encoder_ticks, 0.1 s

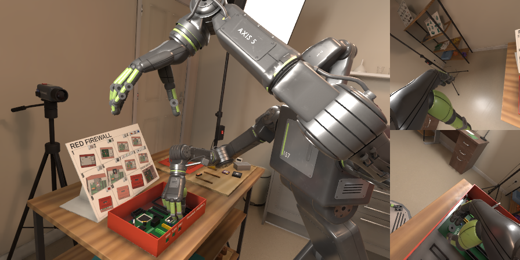R joints 28 34 -31 103 66 -83 -20, 421 -139 51, -22 1 -98, 48 87 -10, 24, tips 15 27 124, 23 66 125, 6 66 125, -10 40 65, -22 39 60. L joints 111 23 -70 72 72 -98 45, 578 120 478, 0 0 -100, -100 0 0, 96, tips 15 12 123, 21 -106 124, 4 -106 125, -13 -107 122, -28 -104 102. Torso joints 443. Base. Camera 610 605 568, -26 -93 -25, -97 24 11
2372,2437,1691,3219,2803,1104,1825,24,15,27,124,23,66,125,6,66,125,-10,40,65,-22,39,60,3315,2315,1246,2869,2868,936,2560,96,15,12,123,21,-106,124,4,-106,125,-13,-107,122,-28,-104,102,443,0,0,2048

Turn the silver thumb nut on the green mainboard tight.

2425,2417,1657,3137,2877,1054,1684,24,15,28,124,24,66,126,6,66,126,-10,41,66,-21,39,60,3316,2315,1247,2871,2869,935,2561,96,15,12,123,21,-106,124,4,-106,125,-13,-107,122,-28,-104,102,443,0,0,2048
